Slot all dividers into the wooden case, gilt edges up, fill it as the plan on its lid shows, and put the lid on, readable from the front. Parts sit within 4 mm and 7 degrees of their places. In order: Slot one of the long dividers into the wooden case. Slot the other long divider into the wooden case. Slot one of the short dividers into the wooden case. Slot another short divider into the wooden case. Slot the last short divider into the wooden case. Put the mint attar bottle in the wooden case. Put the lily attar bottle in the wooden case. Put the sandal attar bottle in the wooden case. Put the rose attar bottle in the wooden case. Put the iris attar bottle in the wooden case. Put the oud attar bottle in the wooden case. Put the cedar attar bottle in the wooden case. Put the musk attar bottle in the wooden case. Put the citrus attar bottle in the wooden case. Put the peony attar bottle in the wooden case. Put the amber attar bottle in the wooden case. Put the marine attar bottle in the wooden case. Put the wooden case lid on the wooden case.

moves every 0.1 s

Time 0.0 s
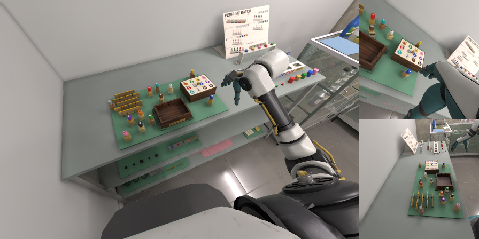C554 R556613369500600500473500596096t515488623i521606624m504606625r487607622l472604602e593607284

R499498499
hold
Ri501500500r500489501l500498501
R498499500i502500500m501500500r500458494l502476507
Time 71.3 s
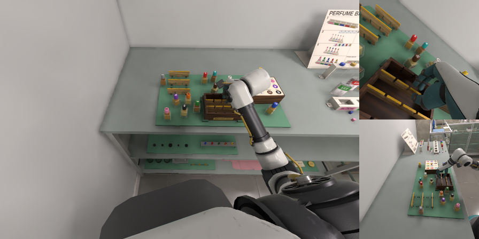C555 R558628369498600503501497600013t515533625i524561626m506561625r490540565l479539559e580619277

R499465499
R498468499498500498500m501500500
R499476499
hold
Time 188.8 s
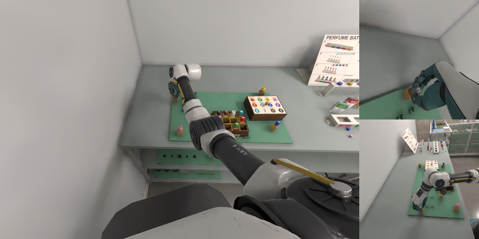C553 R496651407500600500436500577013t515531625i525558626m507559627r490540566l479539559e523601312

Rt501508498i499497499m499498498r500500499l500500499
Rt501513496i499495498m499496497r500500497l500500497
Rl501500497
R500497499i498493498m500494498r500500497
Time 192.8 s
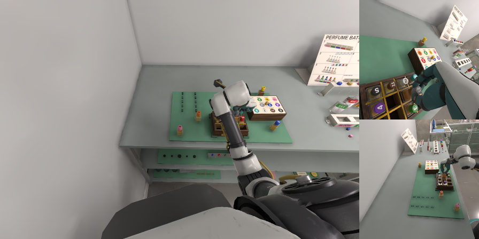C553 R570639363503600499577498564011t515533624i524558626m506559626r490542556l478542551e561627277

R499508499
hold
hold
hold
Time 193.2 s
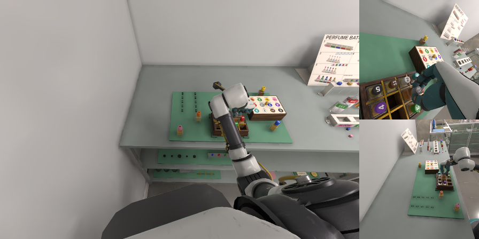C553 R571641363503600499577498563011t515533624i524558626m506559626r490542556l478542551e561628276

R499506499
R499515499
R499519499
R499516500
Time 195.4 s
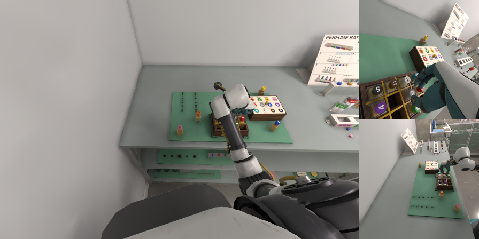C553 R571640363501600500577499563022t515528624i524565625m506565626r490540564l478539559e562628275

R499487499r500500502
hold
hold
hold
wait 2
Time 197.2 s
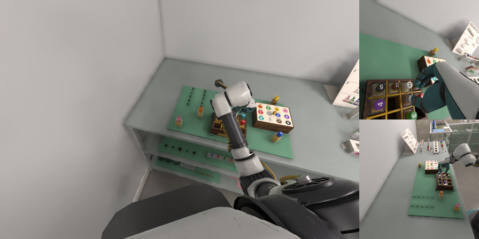C553 R571639363501600501577499563022t515528624i524565625m506565626r490540566l479539559e561627277

B477469539
B479473535
B482476530
B485481524
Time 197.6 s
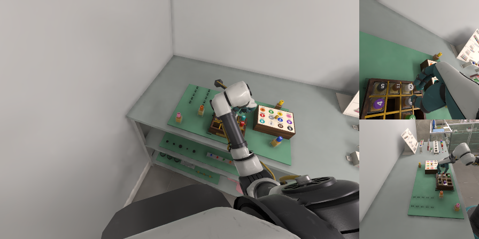C553 R570639363501600501577499563022t515528624i524565625m506565626r490540566l479539559e561627277

B489486518
B494493510
hold
hold
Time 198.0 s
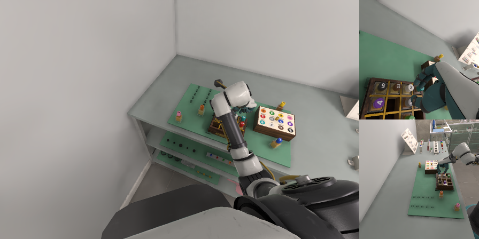C553 R570639363501600501577499563022t515528624i524565625m506565626r490540566l479539559e561627277

hold
hold
hold
hold
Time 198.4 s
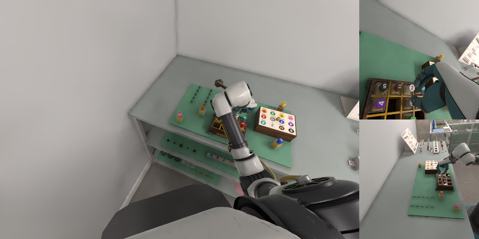C553 R571639363501600500577499563022t515528624i524565625m506565626r490540566l479539559e563627276

hold
hold
hold
R498498500
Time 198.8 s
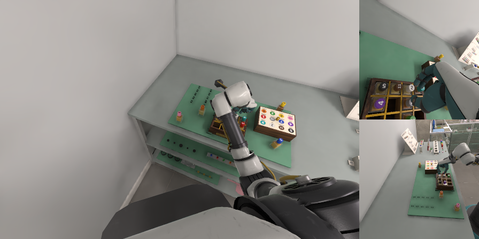C553 R571639363501600500577499563022t515528624i524565625m506565626r490540566l479539559e563627276

hold
R503498500t500497500i500502500m500502499
R512496503
R523495507500499500500i500502500m500502500
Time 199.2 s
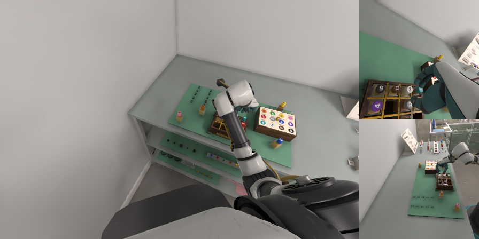C553 R574638364501600500577499563026t515526624i524567625m506567625r490540566l479539559e565627277

R537495512
R548497515500499500500
R554499517
R554500517500499500500
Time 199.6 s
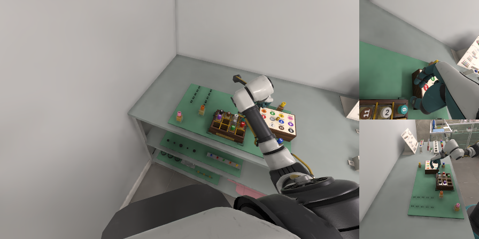C553 R592638370500600500576500564027t515525624i524568625m507568625r490540566l479539559e584617278

R554500517
R554501518501499500500
R554502518
R554503518501499500500
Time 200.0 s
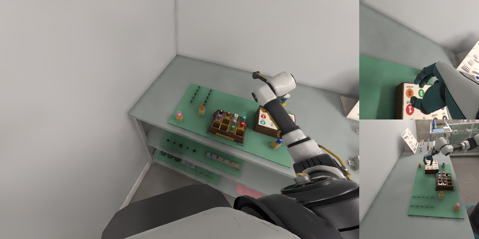C553 R611639376500600500576500565027t515525624i524568625m507568625r490540566l479539559e597606280

R555503518
R555504517500499499500
R552505516500499499500
R546507515
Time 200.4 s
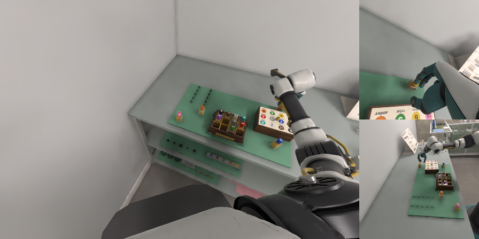C553 R633641383500600500575501566027t515525624i524568625m507568625r490540566l479539559e597600287

R535508512
R523507508500499499500
R511504503
hold
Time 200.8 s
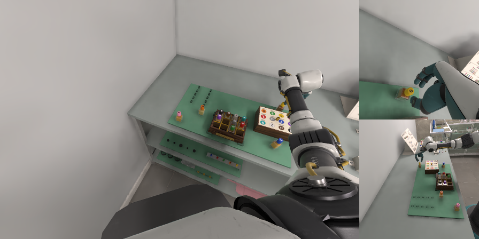C553 R645645387500600499574501567027t515525624i524568625m507568625r490540566l479539559e593597295

hold
hold
hold
R495503501501497500500
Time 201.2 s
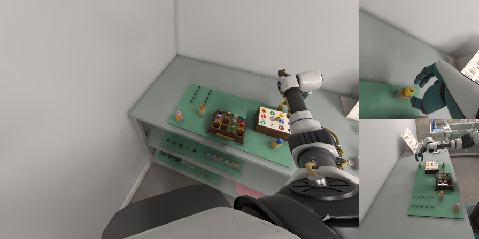C553 R644645387500600500574500567027t515525624i524568625m507568625r490540566l479539559e593597296

R493509502501494500500
R494514501
R497515499
R499509499500499500500
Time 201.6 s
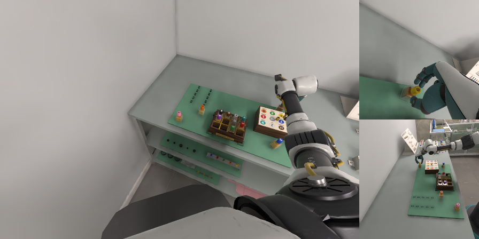C553 R643651388500600500571500571027t515525624i524568625m507568625r490540566l479539559e591598296

hold
hold
R498498498
hold
Rt500505500i500495500m500495500
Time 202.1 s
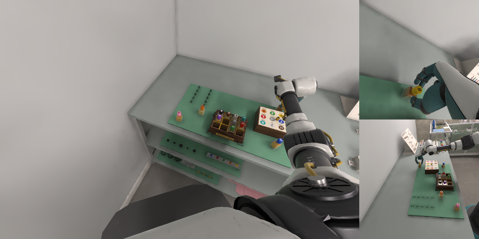C553 R643651388500600500570500571027t515525624i524568625m507568625r490540566l479539559e591599296

hold
Ri500495500m500495500
Rt500504500i500495500m500495500
Ri500495500m500494500
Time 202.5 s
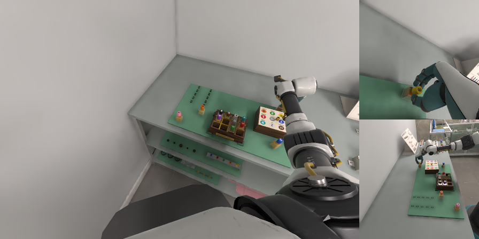C553 R643651388500600500570500571016t515531624i524561625m506562626r490540566l479539559e591598296

Rt500504500i500495500m500497500
Rt500499500i500495500m500500499
Rt500503499i500499499m500497498
Rt501507498i499498499m500495498r500500499l500500499
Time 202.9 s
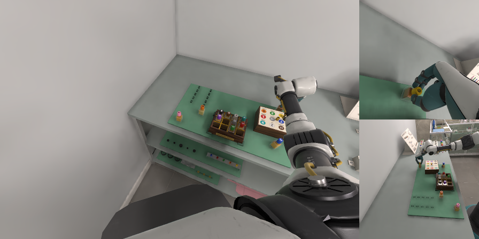C553 R643651388500600500570500571014t515530625i524558626m507560626r490540566l479539559e591598296

Rt501510498i499498499m499494499r500500497l501500497
Rt501509498i499497499m499495499
R499496498r500500497l501501497
R499492498r500500497
